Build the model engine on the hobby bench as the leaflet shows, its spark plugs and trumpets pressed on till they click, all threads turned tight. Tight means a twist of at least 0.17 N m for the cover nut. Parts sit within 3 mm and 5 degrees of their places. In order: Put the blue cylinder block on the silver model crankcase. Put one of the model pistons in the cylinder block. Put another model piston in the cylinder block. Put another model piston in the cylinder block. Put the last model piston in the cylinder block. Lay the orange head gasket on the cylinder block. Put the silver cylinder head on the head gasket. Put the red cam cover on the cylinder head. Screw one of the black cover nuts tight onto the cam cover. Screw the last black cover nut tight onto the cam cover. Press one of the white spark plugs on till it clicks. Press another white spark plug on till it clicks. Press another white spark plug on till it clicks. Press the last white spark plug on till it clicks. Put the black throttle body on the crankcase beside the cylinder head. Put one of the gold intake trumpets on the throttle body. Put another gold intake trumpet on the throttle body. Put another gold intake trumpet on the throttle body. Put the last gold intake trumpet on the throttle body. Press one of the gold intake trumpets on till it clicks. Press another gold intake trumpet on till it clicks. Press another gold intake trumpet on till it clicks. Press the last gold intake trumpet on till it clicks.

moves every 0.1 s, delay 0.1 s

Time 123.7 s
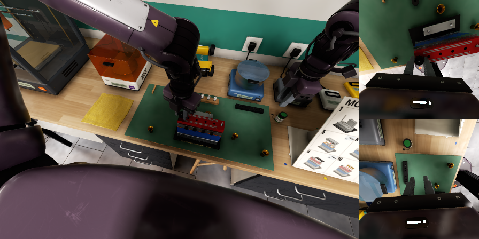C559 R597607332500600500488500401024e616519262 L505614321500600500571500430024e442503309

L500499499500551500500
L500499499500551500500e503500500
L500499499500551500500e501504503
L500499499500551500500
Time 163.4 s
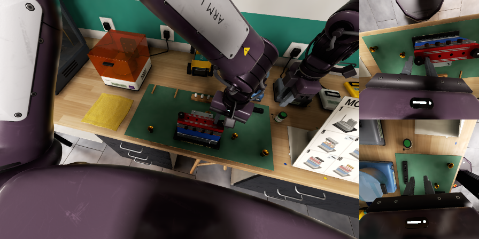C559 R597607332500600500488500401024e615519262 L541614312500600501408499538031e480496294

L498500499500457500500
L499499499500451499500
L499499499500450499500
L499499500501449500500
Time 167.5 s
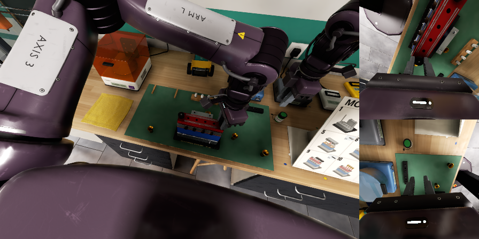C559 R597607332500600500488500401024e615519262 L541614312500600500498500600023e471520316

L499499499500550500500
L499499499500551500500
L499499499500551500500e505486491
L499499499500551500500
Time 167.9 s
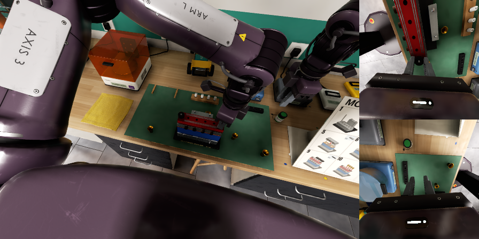C559 R597607332500600500488500401024e615519262 L541614312500600500568500574023e472513312

L499499499500552501500
L499499499500552501500e506487489
L499499499500551500490
L498499499500551500500e506487487
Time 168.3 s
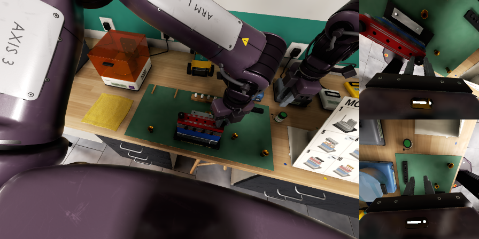C559 R597607332500600500488500401024e615519262 L541614312500600501600500504023e474507307

L498499499500551500500
L498499499500551500500
L499499499500552500500
L499499499500552501500
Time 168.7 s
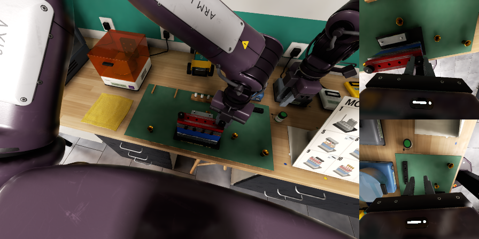C559 R597607332500600500488500401024e615519262 L541614312500600501574500433022e476502302

L499499499500551501500e507494491
L499499499500551501500e503499498
L498499499500551501500
L498499499500551501500e503499498
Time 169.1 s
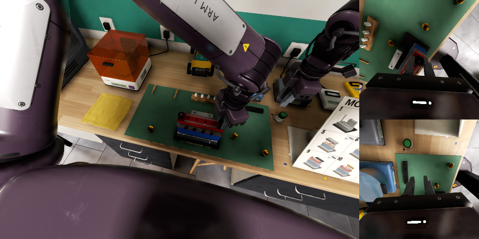C559 R597607332500600500488500401024e615519262 L541614312500600500505500400022e478499299

L498499499500552501500e501503503
L499499499500552500500e501503502
L499499499500551500500e502501499
L499498499500551501500e502501500
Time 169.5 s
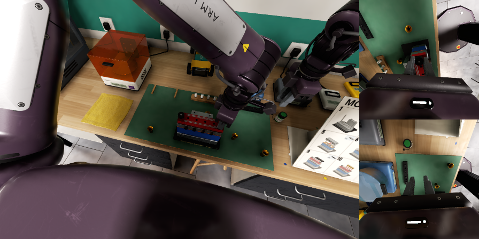C559 R597607332500600500488500401024e615519262 L541614312500600501433501426022e478499299

L499498499500552501500e502501501
L498498499500552501500e502500499
L498498499499551501500
L498498499499551501500
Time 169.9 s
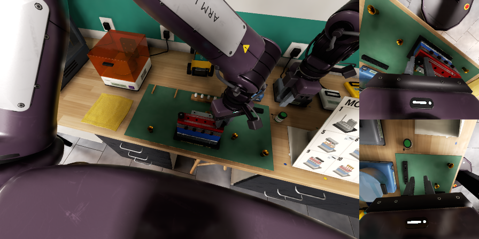C559 R597607332500600500488500401024e615519262 L541614312500600501400500494022e478499298

L498498499500547501500
L498498499500539501500
L498498499500526501500
L498498499500512501500
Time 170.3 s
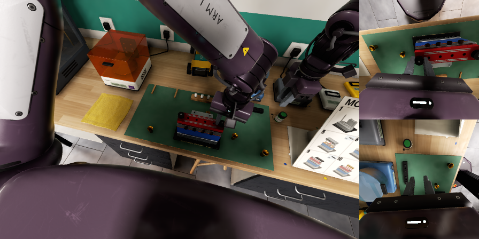C559 R597607332500600500488500401024e615519262 L541614312500600500413500550022e481496293

hold
hold
L498498499500499501510
L498498499500499501509
hold
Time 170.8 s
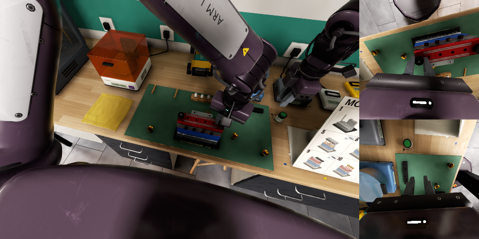C559 R597607332500600500488500401024e615519262 L541614312500600500415500552022e481496293

hold
L499500499500498500500
L499500500500487500500
L499500500500474500500
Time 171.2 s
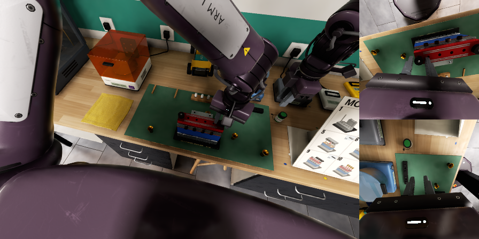C559 R597607332500600500488500401024e615519262 L541614312500600500413500549031e481496293

L499499499501461500500
L499499499501453500500
L499499499500450499500
L499500499500449499500
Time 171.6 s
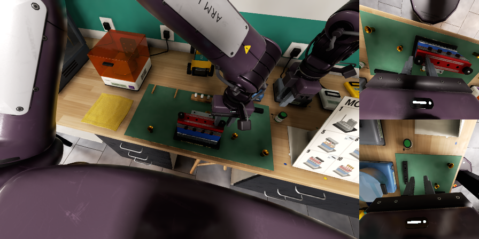C559 R597607332500600500488500401024e615519262 L541614312499600501401499489031e478500299

L498500499500450500500
L499499499500450500500
L499499499501449500500
L499500499501449500500e497512511
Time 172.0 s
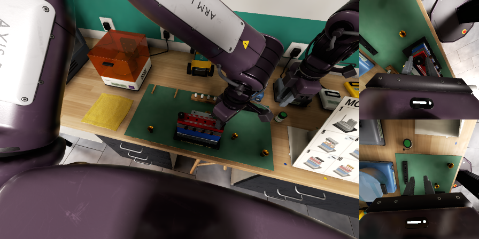C559 R597607332500600500488500401024e615519262 L541614312499600500436500423031e475505306

L499500500500450499500
L499499499500450499500
L498499499501449500500
L498500499501449500500
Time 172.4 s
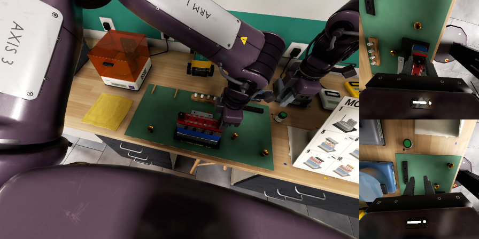C559 R597607332500600500488500401024e615519262 L541614312500600500508500400031e473511311

L499500499500449500500
L499499499500449499500e499513507
L499499499500450499500
L499499499500450500500
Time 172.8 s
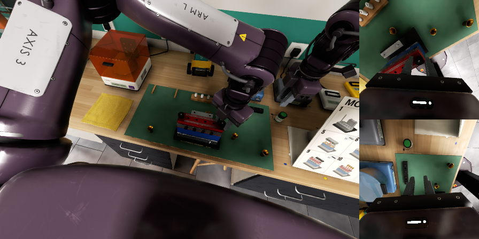C559 R597607332500600500488500401024e615519262 L541614312500600500575500434031e471517314

L499500499500449500500
L499500499501449500500e502504502
L499499499501450500500e502500500
L499499499500450500500e502498498
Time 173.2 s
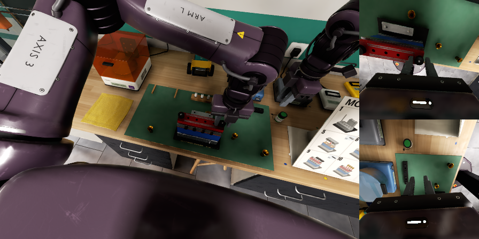C559 R597607332500600500488500401024e615519262 L541614312499600501600500505031e471520316

L499500499500449499500e501501500
L499499499500449499500e501499499
L498499499500449500500
L498499499500449500500e502500499
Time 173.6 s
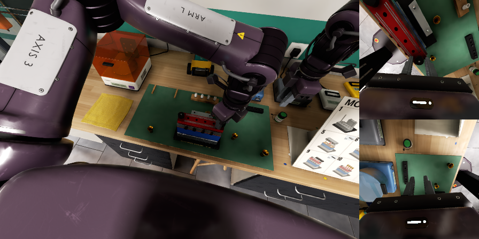C559 R597607332500600500488500401024e615519262 L541614312500600500568500573031e471520316

L499499499500449500500
L499499499500451500500e502498499
L499500499500458500500
L499500499501467500500e501503501
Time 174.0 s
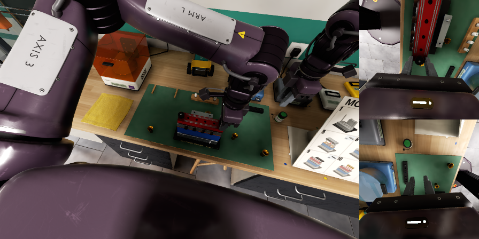C559 R597607332500600500488500401024e615519262 L541614312499600500500500600031e471520316

L499500499500481499500
hold
L498499500500499500500
L499499500500500500484
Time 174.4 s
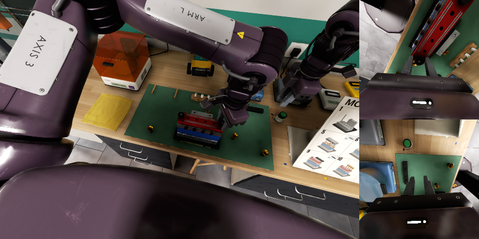C559 R597607332500600500488500401024e615519262 L541614312500600500476500597031e471521316

L499499499
hold
hold
hold
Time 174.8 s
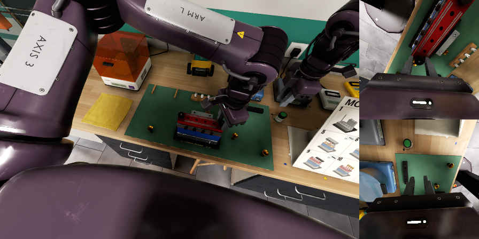C559 R597607332500600500488500401024e615519262 L541614312500600500476500597023e471521316

hold
L499500499500502500500
L499500499501514500500
L499500499500527500490
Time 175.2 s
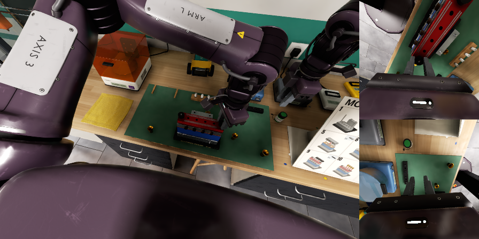C559 R597607332500600500488500401024e615519262 L541614312500600500485500599022e471520316

L499500499500538500500e504489494
L499500499500547500500
L499500499500550501500
L499499499500551501500
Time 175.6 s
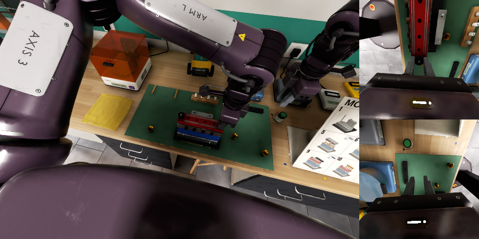C559 R597607332500600500488500401024e616519262 L541614312500600500549500587022e472515313

L499499499500551500500e504486490
L499499499500551500500
L499499499500551500500
L499499499500550500500e506487489
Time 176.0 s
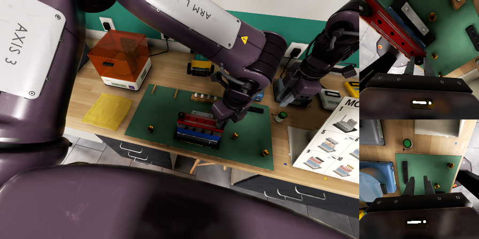C559 R597607332500600500488500401024e615519262 L541614312500600501596500528022e474509309

L499499499500550500500
L498499499500551501500
L498499499500551501500
L498499499500551501500e509488485
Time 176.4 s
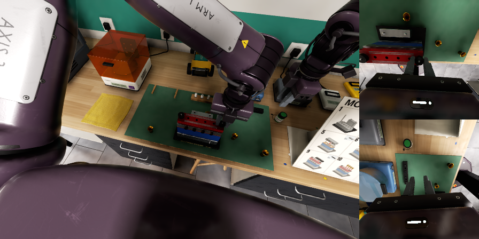C559 R597607332500600500488500401024e615519262 L541614312500600501588500453022e476504304

L498499499500551501500
L498499499500550501500e507493489
L498499499500550501500e505498495
L498499499500551501500e503501499
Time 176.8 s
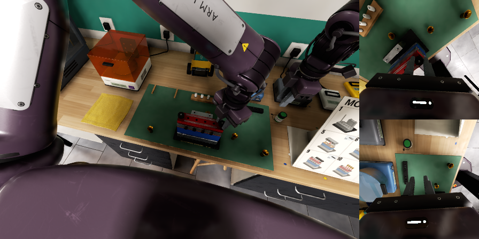C559 R597607332500600500488500401024e615519262 L541614312500600500531500405022e477500299

L498499499500551501500e502503501
L498499499500551501500e503501499
L498499499500551501500e504500499
L498499499500551501500e502502501
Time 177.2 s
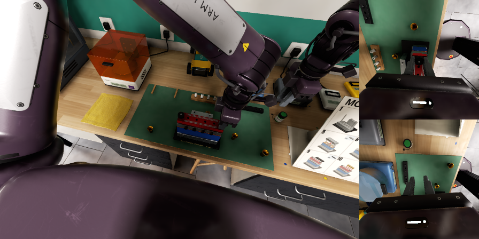C559 R597607332500600500488500401024e615519262 L541614312500600500455500410022e478499299

L498499499500550501500e501503502
L498499500500550500500e503501499
L498499500500551500500e503500499
L498499500500551501500
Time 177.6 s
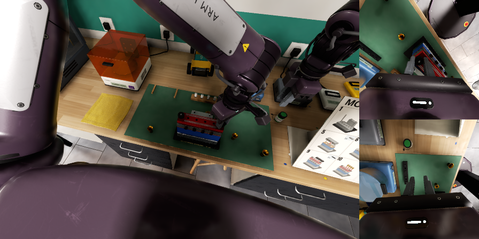C559 R597607332500600500488500401024e615519262 L541614312500600500406500467022e478499299

L498499500500551501500
L498499500500549501500
L498499500500542501500
L498499500500533501500
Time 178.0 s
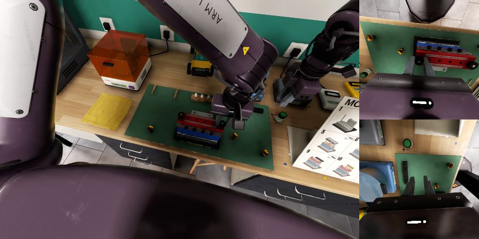C559 R597607332500600500488500401024e615519263 L541614312500600500407500537022e480496294

L498499500500519501500
hold
hold
L499499500501500500510
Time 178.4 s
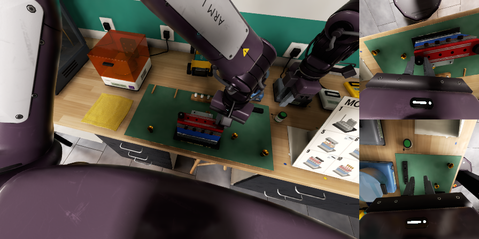C559 R597607332500600500488500401024e615519263 L541614312500600500415500552022e481495292

L499499500501500501509
hold
hold
L499499500500500500500
